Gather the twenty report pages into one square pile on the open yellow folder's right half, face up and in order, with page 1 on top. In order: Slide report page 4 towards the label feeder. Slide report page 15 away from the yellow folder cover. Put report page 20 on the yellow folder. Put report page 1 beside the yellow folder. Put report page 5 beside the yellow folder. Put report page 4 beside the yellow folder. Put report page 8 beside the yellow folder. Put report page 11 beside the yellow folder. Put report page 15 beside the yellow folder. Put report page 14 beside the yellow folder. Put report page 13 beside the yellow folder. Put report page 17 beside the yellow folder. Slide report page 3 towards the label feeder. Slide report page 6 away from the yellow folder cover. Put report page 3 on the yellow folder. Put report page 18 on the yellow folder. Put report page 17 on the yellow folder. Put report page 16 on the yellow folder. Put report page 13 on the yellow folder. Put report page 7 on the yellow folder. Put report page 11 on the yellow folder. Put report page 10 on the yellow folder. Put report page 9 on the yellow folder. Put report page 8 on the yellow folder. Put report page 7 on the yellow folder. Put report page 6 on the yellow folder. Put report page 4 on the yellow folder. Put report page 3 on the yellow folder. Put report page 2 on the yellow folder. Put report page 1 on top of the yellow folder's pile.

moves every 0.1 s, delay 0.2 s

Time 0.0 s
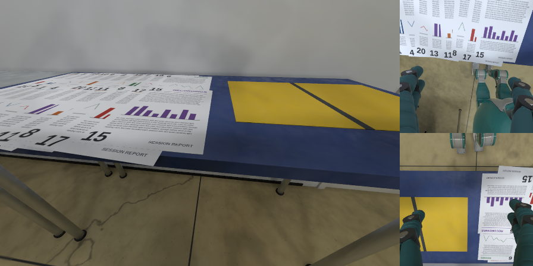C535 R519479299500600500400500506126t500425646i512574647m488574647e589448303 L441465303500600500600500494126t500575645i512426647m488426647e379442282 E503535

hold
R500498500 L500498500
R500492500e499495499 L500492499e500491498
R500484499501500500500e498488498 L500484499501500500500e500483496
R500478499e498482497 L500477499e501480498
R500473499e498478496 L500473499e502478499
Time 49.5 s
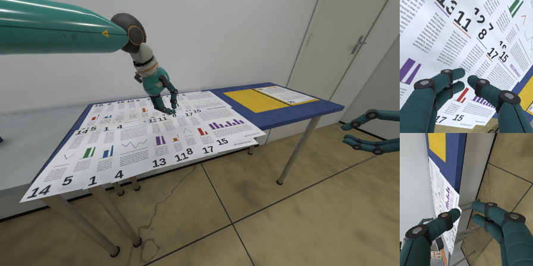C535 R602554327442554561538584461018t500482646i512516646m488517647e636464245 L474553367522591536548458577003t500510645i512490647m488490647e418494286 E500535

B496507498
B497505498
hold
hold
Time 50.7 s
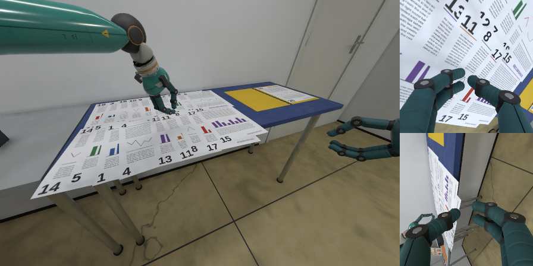C535 R591559324439551560536586464018t500482646i512516646m488517647e635468245 L474553367522591536548458577003t500510645i512490647m488490647e417494286 E500535

R452520489503497503500
R453519490503497504500
R453520490503496504500
R451520490503496503500
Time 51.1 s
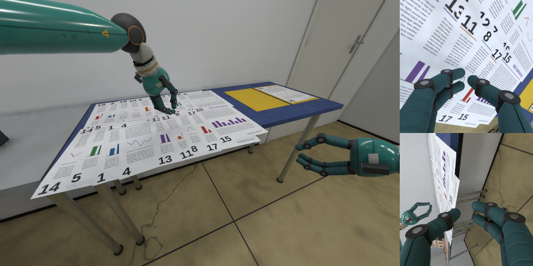C535 R569568320433545559533589470018t500482646i512516646m488517647e633480247 L474553367522591536548458577003t500510645i512490647m488490647e417494286 E500535

R452520490503496503500
R452520489503496504500
R453520489503497504500 L500503499
R453520490502497503500 L503515497
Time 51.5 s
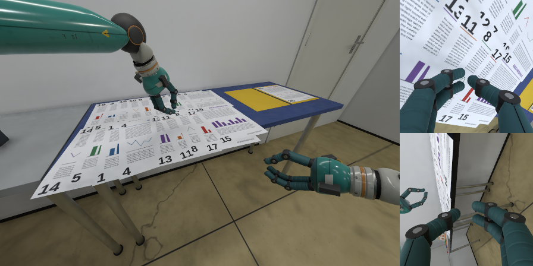C535 R547577315427538556530592476018t500482646i512516646m488517647e628495249 L474553367522591536548458577003t500510645i512490647m488490647e417494286 E500535

R453520490502496503500 L505529495
R453520490503496503500 L504536495
R452520490503497503500 L503535497
R453519494502497503500 L502526498
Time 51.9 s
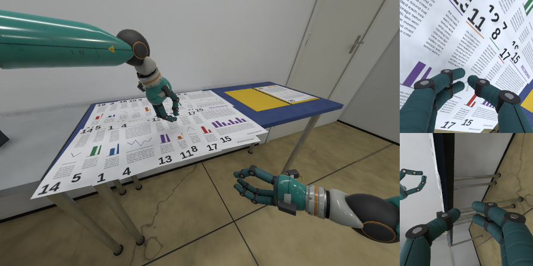C535 R526585310422532553526595481018t500482646i512516646m488517647e618511251 L475562366522591536548458577003t500510645i512490647m488490647e418497285 E500535

R454518499502497503500 L501515499
R456515512 L500507500
R459513523 L500504500
R466508531500500500500
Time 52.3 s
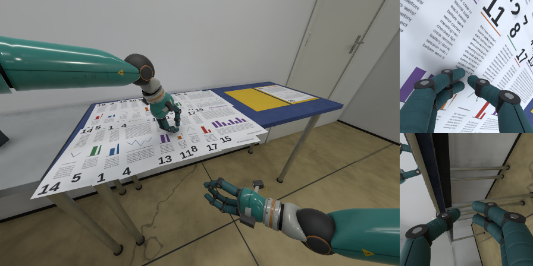C535 R505593309418526550522597486018t500482646i512516646m488517647e603525253 L476571365522591536548458577002t500510645i512491646m488491646e421502284 E500535

R471505534
R476501537 Lm500498501
R479495535 Li500497501
R488479522 Lm500497501
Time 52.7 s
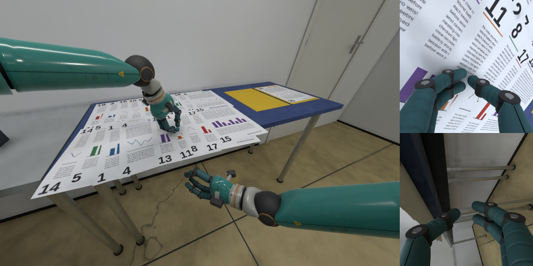C535 R490596323417525550522597487018t500482646i512516646m488517647e584528263 L476571365522591536548458577001t500510645i512492646m488492646e421503284 E500535

R496462508 L500502500i500496502
R501454501 Lm500497502
R500457499 Lm500496502
R496471498 Li500495502
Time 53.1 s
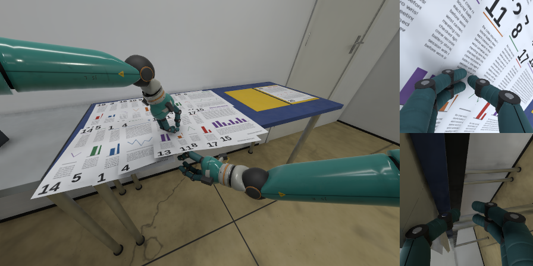C535 R486585331418526551522597486018t500482646i512516646m488517647e581524269 L476571365522591536548458577001t500510645i512492646m488492646e421503284 E500535

R492488495
R487497491 Li500495502m500496502
R483500490
R483501490 Li500494502m500495502
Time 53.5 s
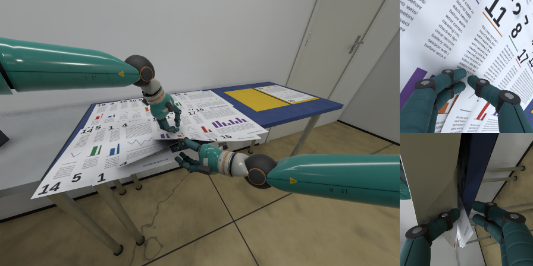C535 R483574329418526550522597486018t500482646i512516646m488517647e589525264 L476571365522591536548458577001t500510645i512492646m488492646e421503284 E500535

R487501492
R493501495
Li500494502m500495502
hold
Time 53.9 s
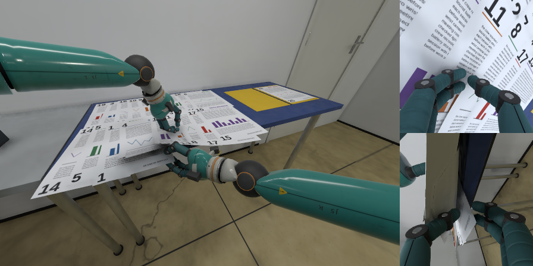C535 R477574325418526550522597487018t500482646i512516646m488517647e584534255 L476571365522591536548458577002t500510645i512492646m488491646e421503284 E500535

Li500494502m500495502
Rt500504500i500497500m500496500
Rt500505500i500496500m500495500 Li500493503m500495502
Rt500505500m500495500
Rt500505500i500496500m500495500
Rt500505500i500496500m500495500 Lm500495502
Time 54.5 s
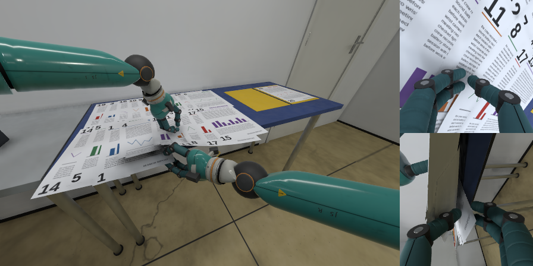C535 R477574325418526550522597487013t500485646i512515646m488514647e583535254 L476571365522591536548457576002t500510645i512491646m488491646e421502284 E500535

Rt500505500i500496500m500495500
Rt500505500i500496500m500495500
Rt500505500i500496500m500494500
Rt500505500i500496500m500494500
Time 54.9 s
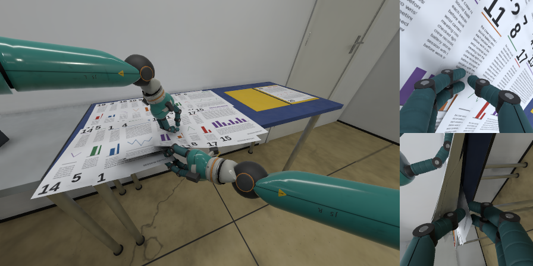C535 R477574325418526550522597487002t500491646i512510646m488509647e583535254 L476571365522590536548457576003t500510645i512491647m488491647e421502284 E500535

Rt500506499i500495500m500493499
Rt500502499i500494500
Ri500493499m500496498
Rt500505498i500497499m500495498
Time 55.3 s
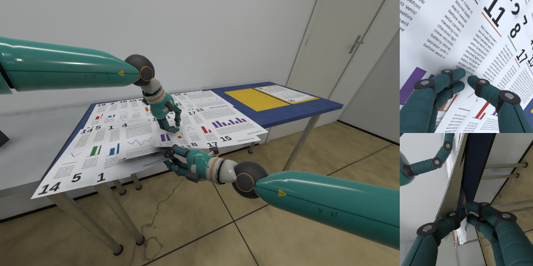C535 R477574325418526550522597487000t500493647i512508647m488506648e583535254 L476571365522590536548457576003t500510645i512491647m488491647e421502284 E500535

Rt500508497i500497498m500494497
R500499498 Li500493502
R504492485
R511485472
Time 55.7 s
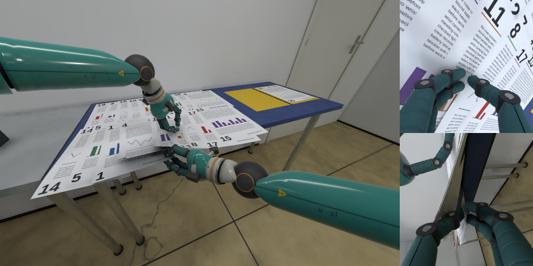C535 R477574325418526550522597487000t500492647i512506648m488505648e583535254 L476571365522590536548457576003t500510645i512491647m488490647e421502284 E500535

R518483462500500501500e513519445 Lm500495501
R519481458501500502500
R519483453501500502500
R519484451501500502500
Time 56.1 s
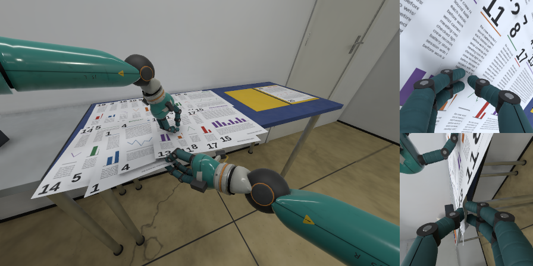C535 R481569314417525550522597487000t500492647i512507647m488506648e585544234 L476571365522590536548457576003t500510645i512490647m488490647e421502284 E500535

R519485451502499502500
R518486452502499503500 Lm500496502
R518488451 Li500494503
R518489451501500502500 Lm500497502
